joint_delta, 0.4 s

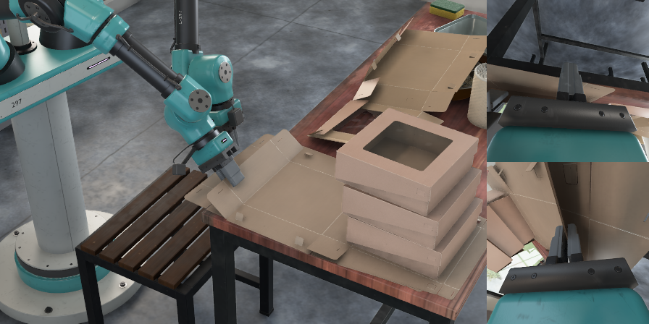R joints -7 65 70 98 -16 159, 826 -71 784, 68 7 -73, -73 -7 -69, 5. L joints -13 59 102 -74 23 87, 706 56 765, 27 0 -96, -12 99 -4, 0. Camera 1794 -1167 1835, -54 63 -57, 77 64 -2

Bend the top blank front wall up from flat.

R501500500507501493502 L502526458547505428500
